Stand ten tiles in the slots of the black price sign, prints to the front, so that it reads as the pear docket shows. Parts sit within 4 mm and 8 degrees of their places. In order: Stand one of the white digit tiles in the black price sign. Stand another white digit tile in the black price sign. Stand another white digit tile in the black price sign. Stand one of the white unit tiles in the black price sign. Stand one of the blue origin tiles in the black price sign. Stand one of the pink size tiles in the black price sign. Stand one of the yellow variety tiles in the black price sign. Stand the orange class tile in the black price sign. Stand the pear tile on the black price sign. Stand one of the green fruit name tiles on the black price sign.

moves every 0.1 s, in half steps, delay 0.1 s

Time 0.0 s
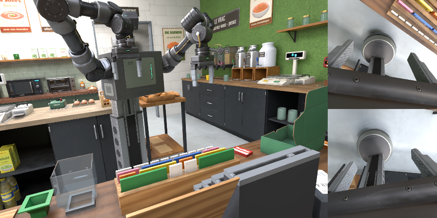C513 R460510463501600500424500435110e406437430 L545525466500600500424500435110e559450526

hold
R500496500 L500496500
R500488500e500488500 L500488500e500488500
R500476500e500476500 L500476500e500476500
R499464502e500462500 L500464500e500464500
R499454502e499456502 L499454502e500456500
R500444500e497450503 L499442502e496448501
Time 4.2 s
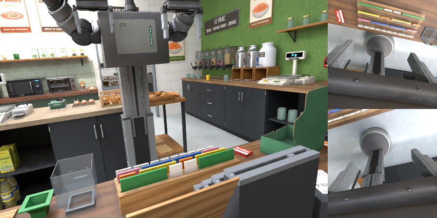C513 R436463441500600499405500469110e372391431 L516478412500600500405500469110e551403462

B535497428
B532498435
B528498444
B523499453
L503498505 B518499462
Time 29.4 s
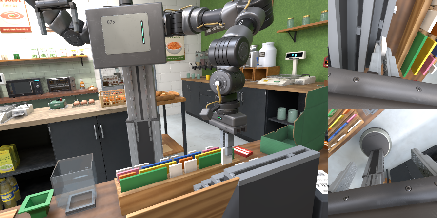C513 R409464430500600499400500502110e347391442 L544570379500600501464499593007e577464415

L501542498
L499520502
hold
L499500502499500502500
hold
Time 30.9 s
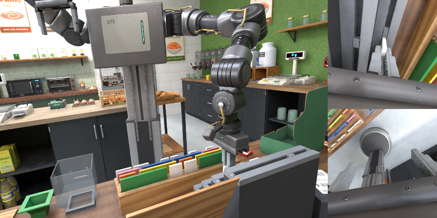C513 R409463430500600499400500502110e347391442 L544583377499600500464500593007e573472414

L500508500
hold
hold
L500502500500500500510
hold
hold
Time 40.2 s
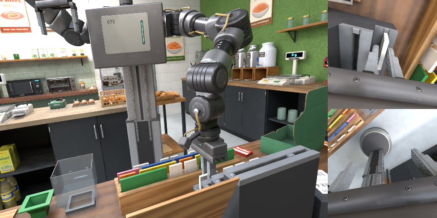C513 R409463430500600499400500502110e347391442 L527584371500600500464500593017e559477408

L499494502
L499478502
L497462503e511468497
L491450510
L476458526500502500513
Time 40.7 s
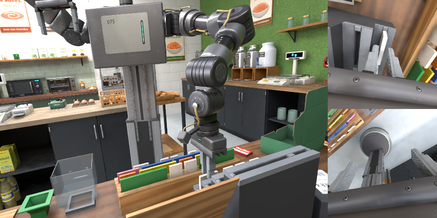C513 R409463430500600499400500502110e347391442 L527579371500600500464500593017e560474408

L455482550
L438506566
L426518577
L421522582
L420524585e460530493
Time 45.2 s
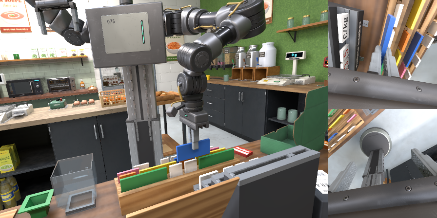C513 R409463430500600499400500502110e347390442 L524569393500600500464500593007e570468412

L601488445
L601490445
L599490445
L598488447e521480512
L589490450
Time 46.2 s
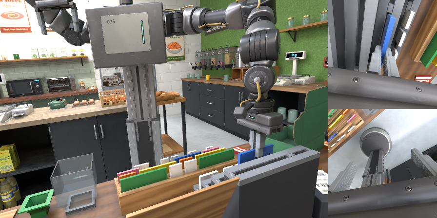C513 R409463430500600499400500502110e347391442 L563568372499600500464500593007e583463419

hold
hold
hold
L500502500
L498504501
L498508501499500502500
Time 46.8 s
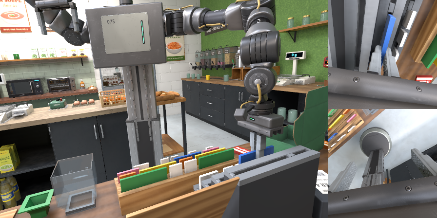C513 R409463430500600499400500502110e347391442 L563568372500600500464500593007e582464419

L498510501
L500512500
L498512499
L500512500
L500512500
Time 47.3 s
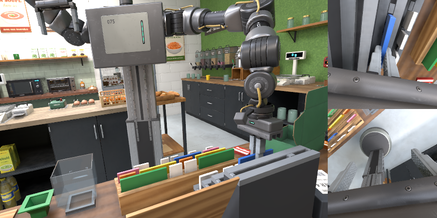C513 R409463430500600499400500502110e347391442 L562571372499600500464500593007e582466419

L500510500
hold
hold
L499500502500500500510
hold
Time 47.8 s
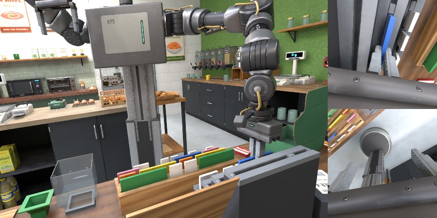C513 R409463430500600499400500502110e347391442 L563573372499600500464500593007e581467418

L500500500
hold
hold
L500488500
L499472502
L498456508
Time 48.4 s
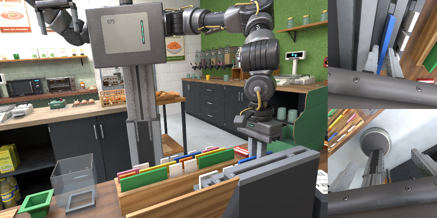C513 R409464430500600499400500502110e347391442 L562572372499600500464500593017e582467419

L495452519500500500513
L489472540
L482500565e532492526
L475524589e533506530
L474532599
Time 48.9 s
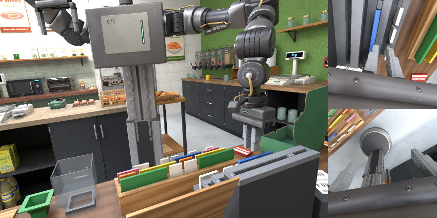C513 R409464430500600500400500502110e347391442 L560565379499600500464500593017e588462423

L471536604
L470538608
L468538605
L470538606e511526520
L471536604e506528516
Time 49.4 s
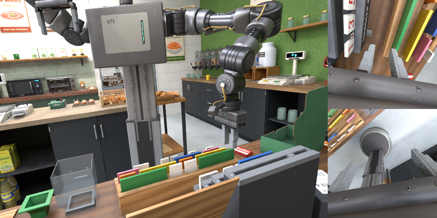C513 R409463430500600499400500502110e347391442 L554573402499600499464500593030e595468431

L471536604
L472536600502500501500
L476536591
L482536564
L490536537
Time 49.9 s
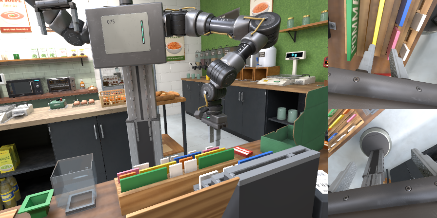C513 R409463430500600499400500502110e347391442 L546583430499600500464500593030e596476435

L496524513500500500500
L499510504
hold
hold
L500500500
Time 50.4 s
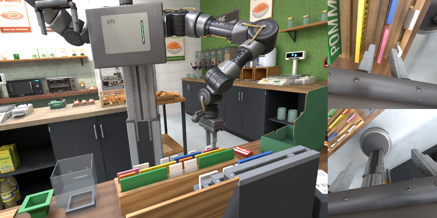C513 R409463430500600499400500502110e347391442 L544588434499600500464500593030e595481437

L500504500500500500493
L500512500
L500520500
L502528501
L500530500
L500528500
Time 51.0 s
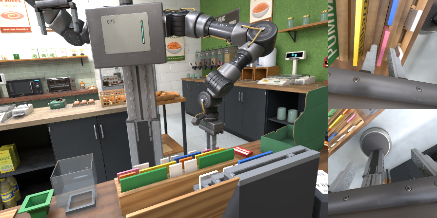C513 R409463430500600499400500502110e347391442 L545592435500600500464500593023e595483437

L500520500
L500510500
hold
hold
L500500500498500499477
hold
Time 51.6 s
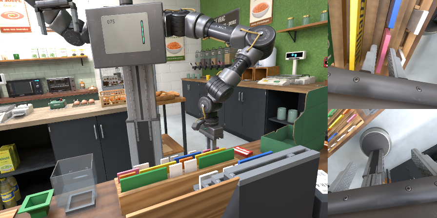C513 R409463430500600499400500502110e347391442 L545596435499600500464500593023e594486437

hold
hold
hold
hold
L500494500
L500480500
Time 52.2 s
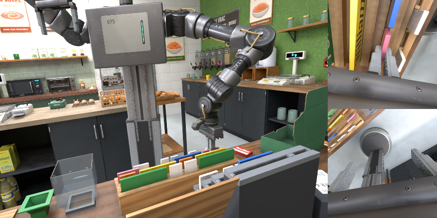C513 R409463430500600499400500502110e347391442 L545596434500600499464500593007e594486437

L500458500e507470491
L499430496
L497410482
L492406460
L489418435502500499500
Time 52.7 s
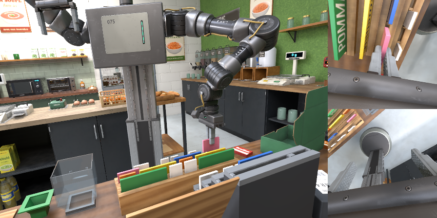C513 R409463430500600499400500502110e347391442 L544581432499600499464501593007e596478436

L486442411
L486464394e466464453
L484478387e460470451
L483484385
L482488387
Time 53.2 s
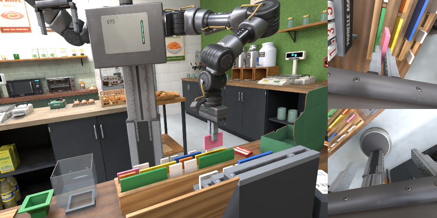C513 R409464430500600499400500502110e347391442 L541570409500600500464500593007e590467426

L482486387
L482486387
L483486385
L482488387e431490456
L485490392e427492457
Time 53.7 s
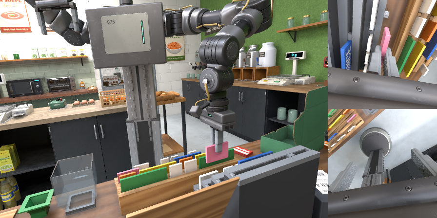C513 R409463430500600499400500502110e347391442 L537566380500600501464499593007e577465415

L486492403e426496460
L488500424
L492512454
L498520479
L502514494
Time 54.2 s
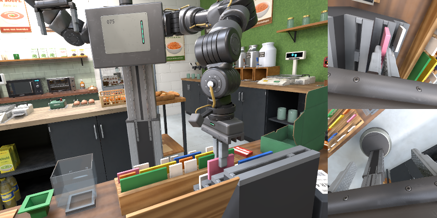C513 R409464430500600499400500502110e347391442 L534567361500600500464500593007e561465406

hold
hold
hold
L500500500
L500504500
L499508502499500502500
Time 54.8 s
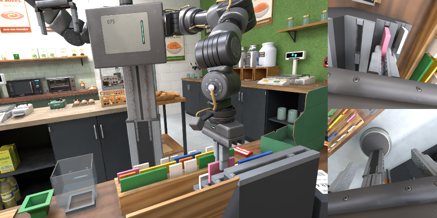C513 R409463430500600499400500502110e347391442 L534568361500600500464500593007e559466406

L499510502
L499510502
L499512502
L500514500
L500514500
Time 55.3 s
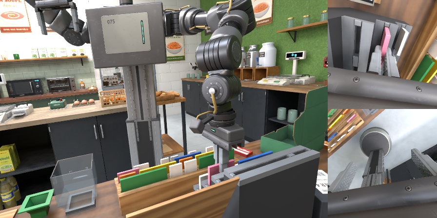C513 R409463430500600499400500502110e347391442 L534570361499600500464500593007e559468406

L500512500
L500508500
hold
hold
hold
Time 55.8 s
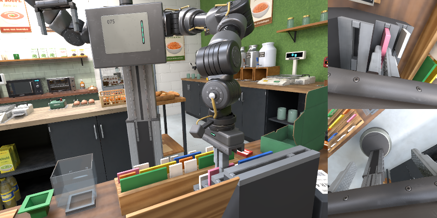C513 R409463431500600499400500502110e347391442 L534573361499600500464500593007e558470406

L500502500500500500510
hold
hold
hold
hold
L500488500
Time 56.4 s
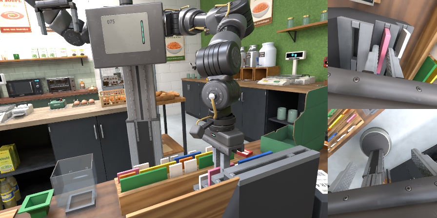C513 R409464430500600499400500502110e347391442 L534573361499600500464500593017e558470406

L500474500
L500458506
L502450515500500500513
L507466535
L511490557
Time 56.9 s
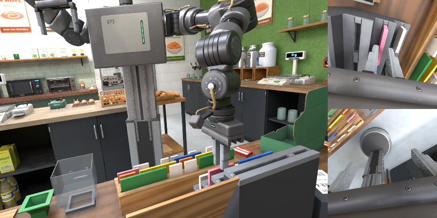C513 R409464430500600499400500502110e347391442 L534566362500600500464500593017e562465407

L514516583502500501500e558500529
L516526596
L519530603
L518530605
L516530606
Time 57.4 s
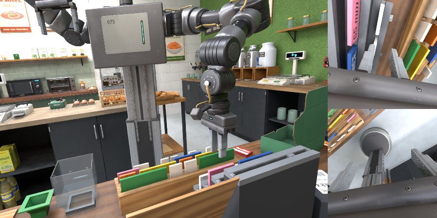C513 R409463430500600500400500502110e347391442 L537568382499600500464500593030e576465415

L516530606
L516530604e541518539
L516532604
L516532598
L516532590
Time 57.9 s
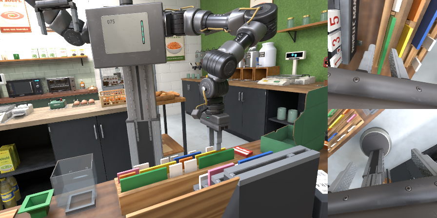C513 R409463430500600499400500502110e347391442 L541576408499600500464500593030e588470425

L512532562
L507532535
L501524511
hold
L498502499
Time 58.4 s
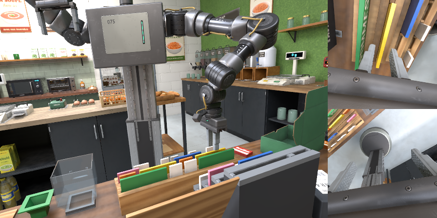C513 R409463431500600499400500502110e347391442 L544584422499600500464500593030e593477431

hold
hold
L501508502501500498493
L501518502
L499526502
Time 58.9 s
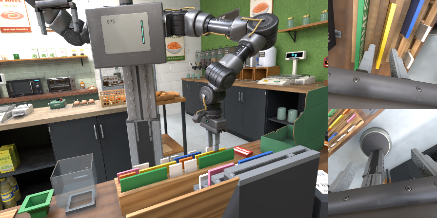C513 R409463431500600499400500502110e347391442 L544584422499600500464500593030e592477431

L500530500
L500528500e492514498
L500522500e494510498
L500512500e496506499
Le500502500
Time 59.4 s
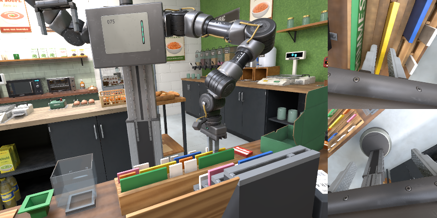C513 R409463430500600499400500502110e347391442 L544591422500600500464500593023e590481431

hold
L500500500500500500477
hold
hold
hold
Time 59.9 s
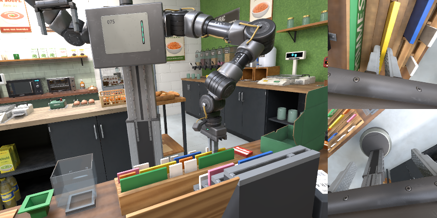C513 R409463430500600499400500502110e347391442 L544592422500600500464500593007e590481431

L499498502
L499486502
L500470500
L501444498
L502422492
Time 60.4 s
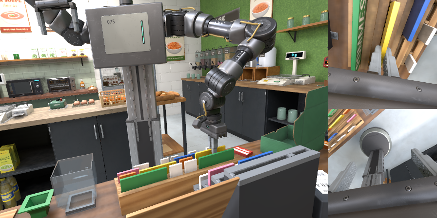C513 R409464430500600499400500502110e347391442 L544588422500600500464500593007e591480431

L508408477500500500500e519436497
L513408460e516434496
L522422438e512438495
L529440421e504450493
L535458406e497462489
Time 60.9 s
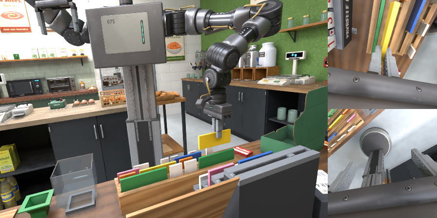C513 R409463431500600499400500502110e347391442 L547567412500600500464500593007e595466431

L536470402e490474485
L537476400e485482481
L537476400e478480475
L538474401
L537474400
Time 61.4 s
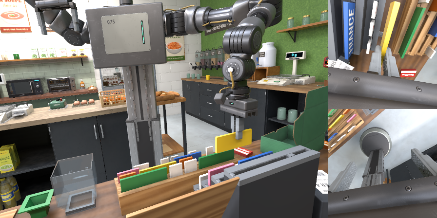C513 R409464430500600499400500502110e347391442 L556560388500600501464499593007e592459427

L538474403
L535476404
L532482417
L525490432
L516506457
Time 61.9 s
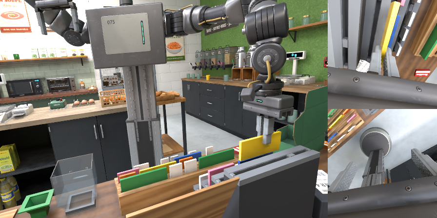C513 R409463430500600499400500502110e347391442 L565555365499600501464499593007e582457418

L508518477
L504516493
hold
hold
hold
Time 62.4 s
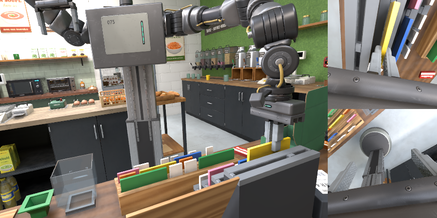C513 R409463430500600499400500502110e347391442 L567557361500600500464500593007e577459414

hold
L499502502
L499506502499500502500
L499510502
L500510500
L500512500
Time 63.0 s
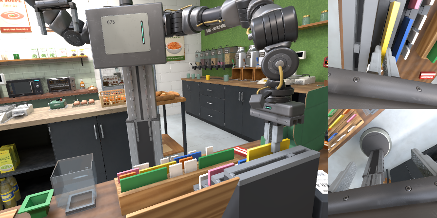C513 R409463430500600499400500502110e347391442 L567558361499600500464500593007e577460414

L500512500
L500512500
L500510500
L499510502
hold
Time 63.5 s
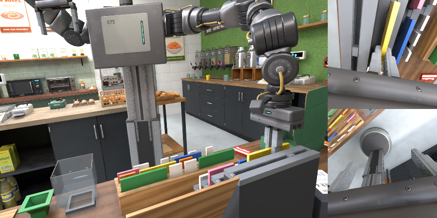C513 R409463430500600499400500502110e347391442 L567561361499600500464500593007e577462414

hold
hold
L500502500500500500510
hold
hold
hold
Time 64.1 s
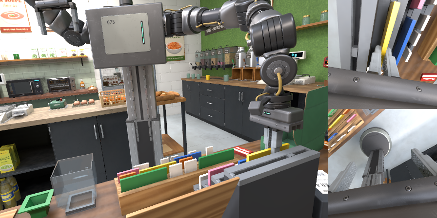C513 R409464430500600499400500502110e347391442 L567562361500600500464500593009e576462414

L500498500
L500484500
L498468501e508474502
L491454504e510462503
L479452507500500500513
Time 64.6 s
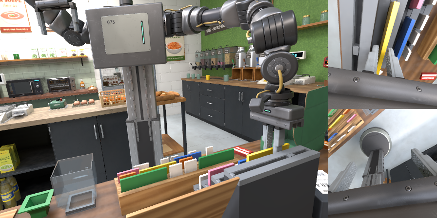C513 R409463430500600499400500502110e347391442 L567559361500600500464500593017e577460414

L454472514
L430500520
L410520524
L399526527
L394528530
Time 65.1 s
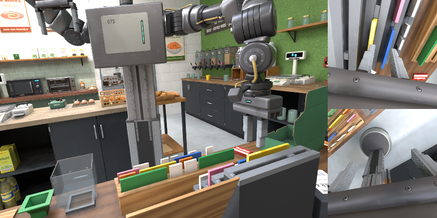C513 R409463431500600499400500502110e347391442 L554555365500600500464500593030e577457414

L392528530
L394530530e451522476
L394530530e443520474
L394530530
L394528530
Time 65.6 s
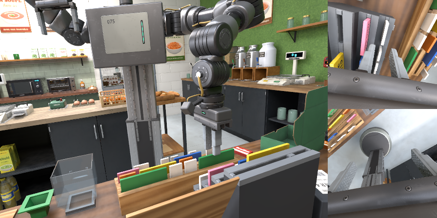C513 R409463430500600499400500502110e347391442 L528562372500600500464500593030e566462408

L394528530
L396530531
L396530531
L396530531
L396530531e413528490
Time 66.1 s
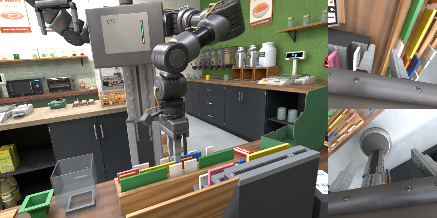C513 R409463430500600499400500502110e347391442 L501569379500600500464500593030e549471404

L394528530e408526493
L396528531e407528499
L398530531e407530505
L403530529
L418530525
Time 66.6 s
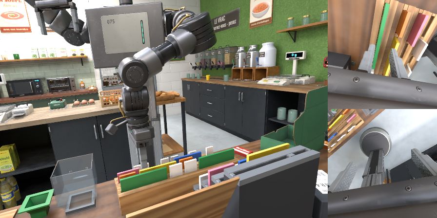C513 R409463430500600499400500502110e347391442 L475577387500600500464500593030e526478402

L445530518
L473530507
L493520502
hold
L500500500
